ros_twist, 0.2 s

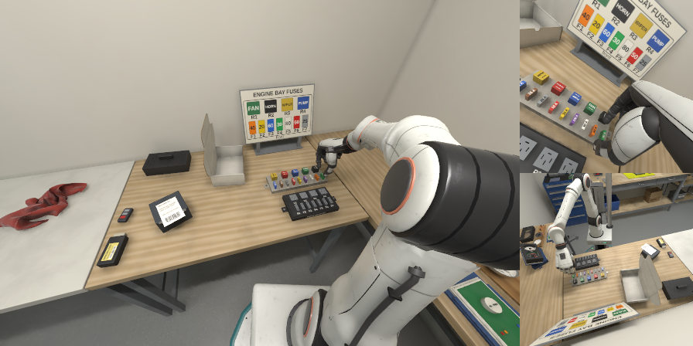R 616 -110 104, -2 0 -100, 97 25 -2, 21, tips 21 37 177, 22 97 178, 9 62 105, -14 57 94, -30 55 85. Base. Camera 24 159 641, 72 2 -69, 3 -100 0

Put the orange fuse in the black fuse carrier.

twist: {linear: {x: 0.007, y: 0.007, z: -0.089}, angular: {x: 0.00, y: 0.00, z: 0.02}}
gripper: {position: 0.021}
thumb: {thumb_x: 0.000, thumb_y: 0.000, thumb_z: 0.000}
index: {index_x: 0.000, index_y: 0.000, index_z: 0.000}
middle: {middle_x: 0.000, middle_y: 0.000, middle_z: 0.000}
ring: {ring_x: 0.000, ring_y: 0.000, ring_z: 0.000}
little: {little_x: 0.000, little_y: 0.000, little_z: 0.000}
cmd_vel: {linear: {x: 0.000, y: 0.000}, angular: {z: 0.00}}
